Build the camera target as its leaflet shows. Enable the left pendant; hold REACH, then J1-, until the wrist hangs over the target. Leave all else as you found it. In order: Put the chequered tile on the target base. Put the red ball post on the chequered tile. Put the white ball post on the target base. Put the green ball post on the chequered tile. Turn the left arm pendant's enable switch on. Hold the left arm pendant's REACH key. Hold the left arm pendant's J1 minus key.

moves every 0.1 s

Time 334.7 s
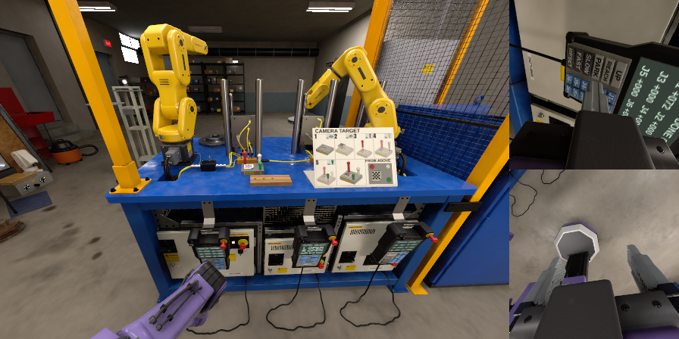C526 R598547280500600500591500458094e591525203 L438719385496531595500405531000e464623313

hold
L500500500
L499500503
L494499518500500499500
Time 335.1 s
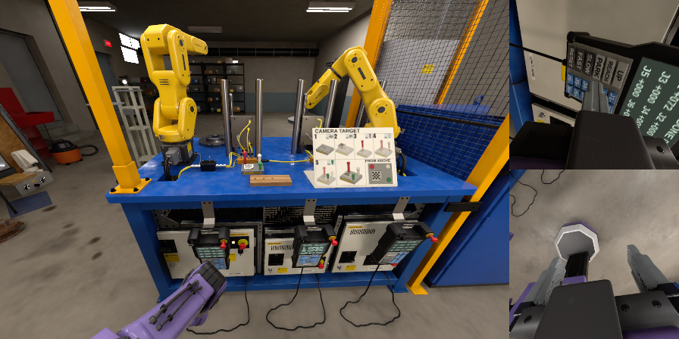C526 R598547280500600500591500458094e591525203 L438719386497532595500405532000e464623313

L489498533500500498500
L490498534
L494499524
hold
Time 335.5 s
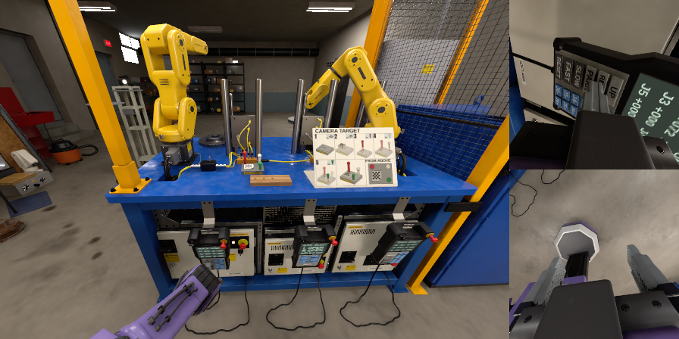C526 R598547280500600500591500458094e591525203 L436718395497532595499405532000e460626313

L499499504
hold
hold
hold
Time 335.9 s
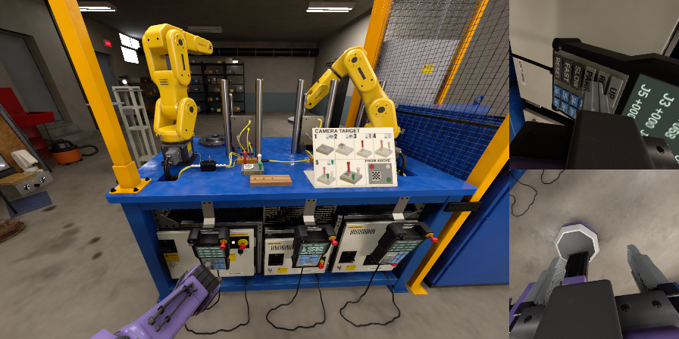C526 R598547280500600500591500458094e591525203 L435718396497532595499405532000e459626313

hold
hold
hold
hold
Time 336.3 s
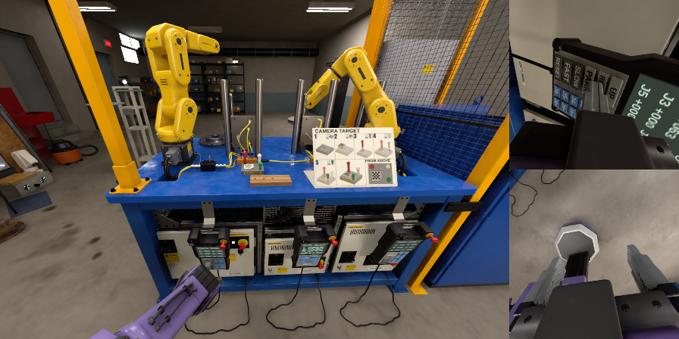C526 R598547280500600500591500458094e591525203 L435718396497532595499405532000e459626313

hold
hold
hold
hold
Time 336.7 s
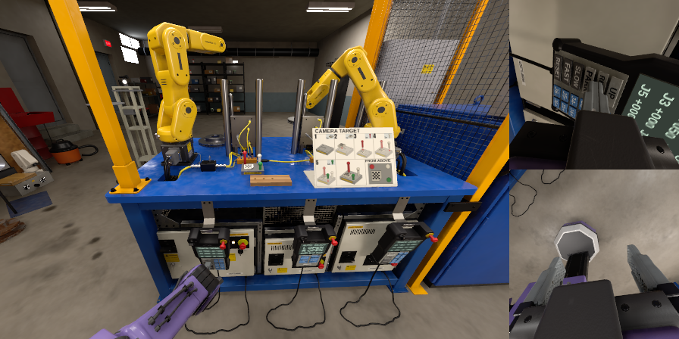C526 R598547280500600500591500458094e591525203 L435718396497532595499405532000e459626313

hold
hold
hold
hold
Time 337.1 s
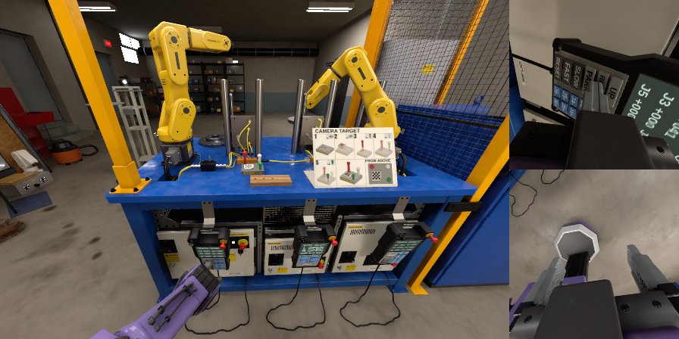C526 R598547280500600500591500458094e591525203 L435718396497532595499405532000e459626313

hold
hold
hold
hold
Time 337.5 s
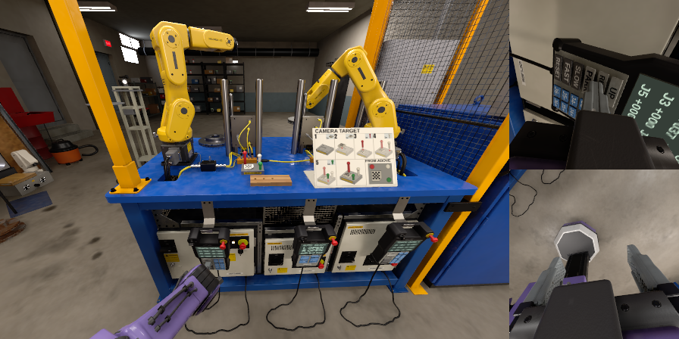C526 R598547280500600500591500458094e591525203 L435718396497532595499405532000e459626313

hold
hold
hold
hold
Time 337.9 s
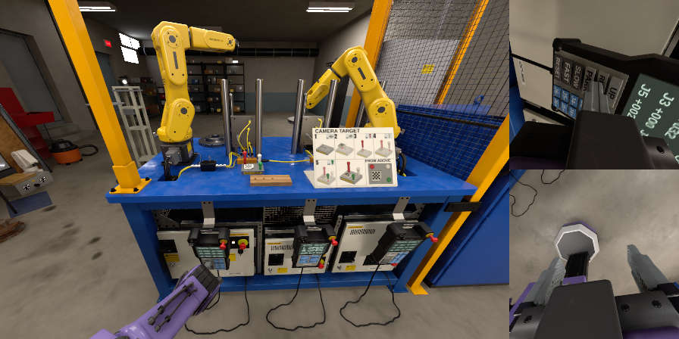C526 R598547280500600500591500458094e591525203 L435718396497532595499405532000e459626313

hold
hold
hold
hold
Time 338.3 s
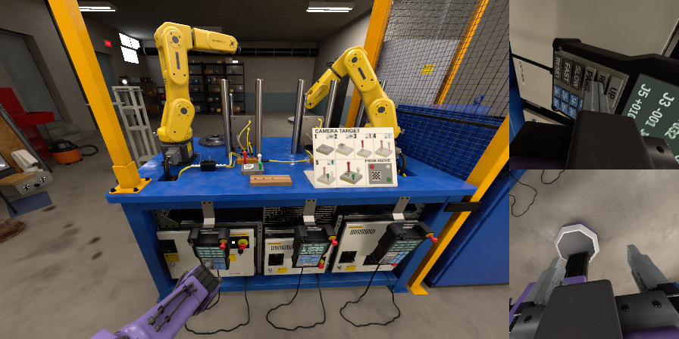C526 R598547280500600500591500458094e591525203 L435718396497532595499405532000e459626313

hold
hold
hold
hold
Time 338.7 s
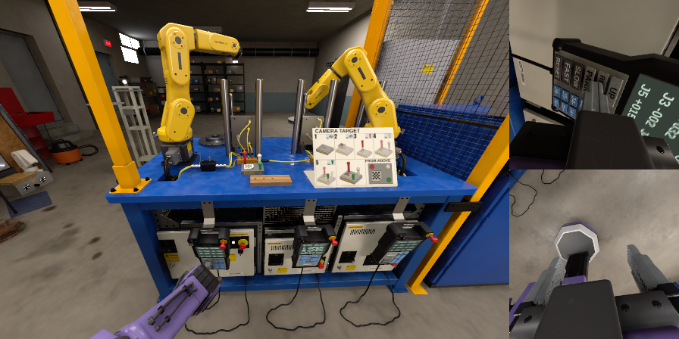C526 R598547280500600500591500458094e591525203 L435718396497532595499405532000e459626313

hold
hold
hold
hold
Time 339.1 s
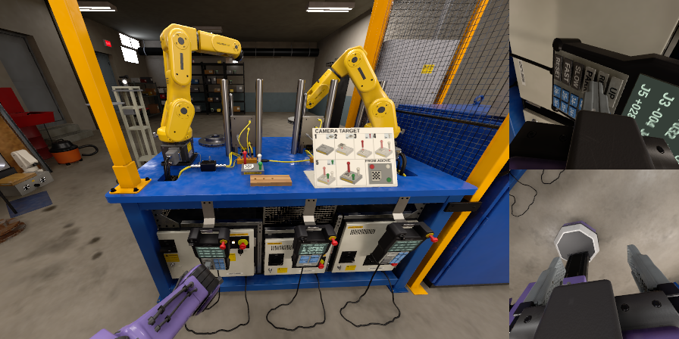C526 R598547280500600500591500458094e591525203 L435718396497532595499405532000e459626313

hold
hold
hold
hold
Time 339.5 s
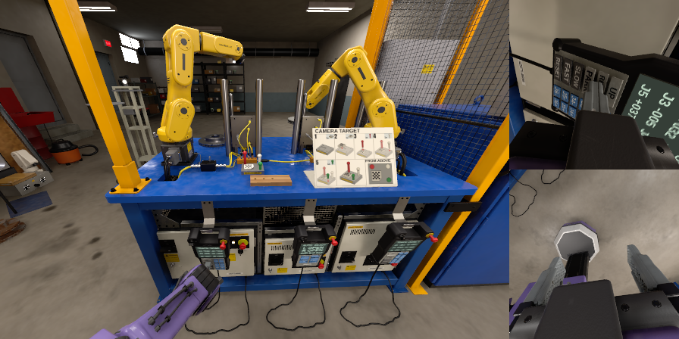C526 R598547280500600500591500458094e591525203 L435718396497532595499405532000e459626313

hold
hold
hold
hold
